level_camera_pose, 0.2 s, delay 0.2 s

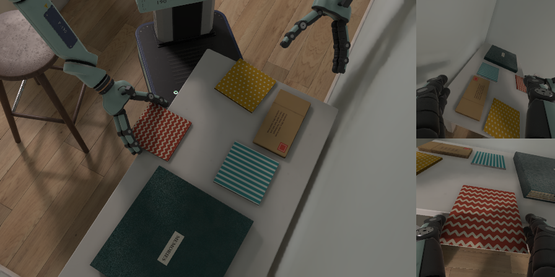R -116 1144 552, 67 64 -37, -43 -7 -90, 152, tips 0 -95 175, 15 93 177, -15 94 176. L 353 909 676, -34 46 -82, -92 -34 18, 152, tips 0 92 177, 15 -91 178, -15 -91 178. Camera 1150, 5 91 41, 100 -6 0
R471786388567564463457493410152t500500500i500500500m500500500 L588727419466546418408466518152t500500500i500500500m500500500

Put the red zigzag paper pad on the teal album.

R471786389567564463457493410142t500515502i500487501m500494501
